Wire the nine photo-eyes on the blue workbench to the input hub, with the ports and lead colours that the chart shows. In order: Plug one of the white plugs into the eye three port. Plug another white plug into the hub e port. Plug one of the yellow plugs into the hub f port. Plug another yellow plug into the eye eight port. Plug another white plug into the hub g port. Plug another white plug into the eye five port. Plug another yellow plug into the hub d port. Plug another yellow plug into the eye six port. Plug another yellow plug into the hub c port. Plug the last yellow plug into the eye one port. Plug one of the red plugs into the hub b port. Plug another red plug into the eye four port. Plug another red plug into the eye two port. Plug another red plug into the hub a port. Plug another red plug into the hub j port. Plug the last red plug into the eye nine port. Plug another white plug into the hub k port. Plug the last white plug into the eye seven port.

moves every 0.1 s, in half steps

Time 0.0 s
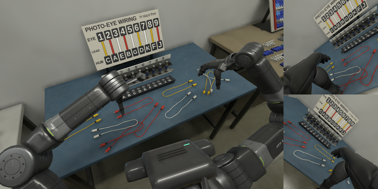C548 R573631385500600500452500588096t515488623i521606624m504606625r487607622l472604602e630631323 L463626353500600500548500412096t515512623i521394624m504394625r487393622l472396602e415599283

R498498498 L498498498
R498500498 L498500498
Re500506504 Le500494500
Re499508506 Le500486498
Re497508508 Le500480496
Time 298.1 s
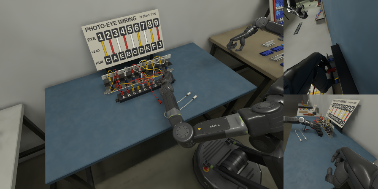C548 R653657482485588456405500532009t517530606i518564607m506544574r490540566l479539560e750633461 L526685456454540580418515445001t516465606i519443608m507454562r490457556l478458551e538664330

L500528498
L500528498
L500522500
hold
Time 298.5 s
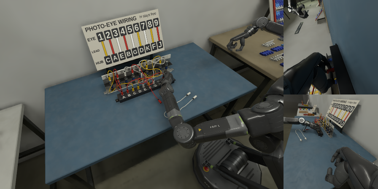C548 R654657482485588456405500532009t517530606i518564607m506544574r490540566l479539560e750633461 L526686456455540580418516445001t516465606i518443608m507454562r490457556l478458551e539666330

hold
L504506498491502509500t503489495i502511494
L506494499486502517500t501500500i500501500e476442501
L504492498488500515500t500501500i500499500
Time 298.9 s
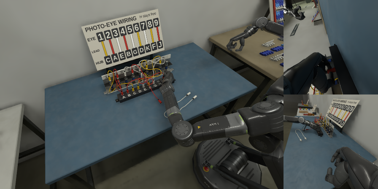C548 R653657482485588456405500532009t517530606i518564607m506544574r490540566l479539560e750633461 L527686456453541578417509445002t516466606i518443608m507454562r490457556l478458551e537661330

L502494498495500506500t500502500i500498500
Lt499502500i500498499
L502494496t500503500i500498499
L505492491t500505500i499494500m500501504r500502503l500501503
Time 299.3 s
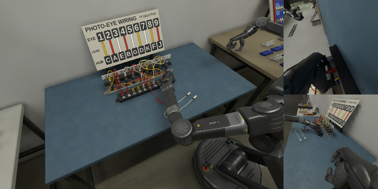C548 R653657482485588456405500532009t517530606i518564607m506544574r490540566l479539560e750633461 L527685456452541577417506445007t516469607i518440607m507454562r490457556l478458551e535658330

L510490481t501504499i499495500m500501506r500503504
L522482462500498498500t501501499r500502506l501502506
L534472446497496494500t501498500m500500506l501501503
L544458431493494487500m500500505r500500503l500500502e495464435
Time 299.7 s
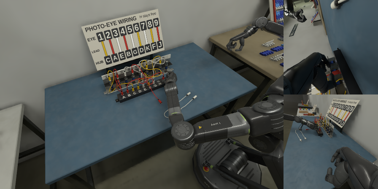C548 R653657482485588455405500532009t517530606i518564607m506544574r490540566l479539560e750633461 L532682448452544576418507443011t517471606i518435608m507456570r490460562l479460556e534653324

L549446423488492481500m500501505r500500502l500500502e502474432
L545444425485488470500r500500502
L536448430480482463500r500500502
L525458442477480457500r500500502l500500502
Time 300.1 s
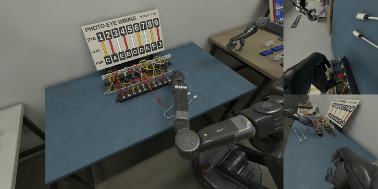C548 R653657482485588456405500532009t517530606i518564607m506544574r490540566l479539560e750633461 L540672433455561565426516435009t517470607i518435608m507457574r490460565l478460558e534647311

L513466453473478453500
L507470460474476449500
L502474462473476451500
L502474462473476451500m500500501l501501500
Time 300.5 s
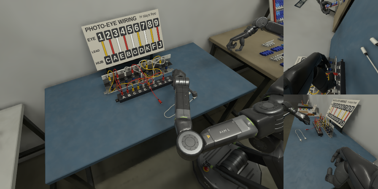C548 R653657482485588456405500532009t517530606i518564607m506544574r490540566l479539560e750633461 L542668426468581549442524422009t517470607i518435608m507457574r490460566l478460559e534643308

L502474462471476450500
L502474462471476450500
L500476462473478451500
L500476462473476451500
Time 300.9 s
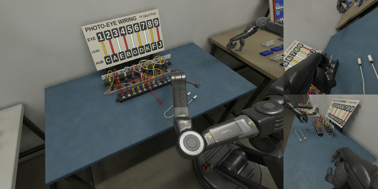C548 R653657482485588456405500532009t517530606i518564607m506544574r490540566l479539560e750633461 L543663417496596526467523409009t517470607i518435608m507457574r490460566l479461559e534640307

L501478460473476451500
L501478460471476450500
L498480462473478451500
L500480464473478453500
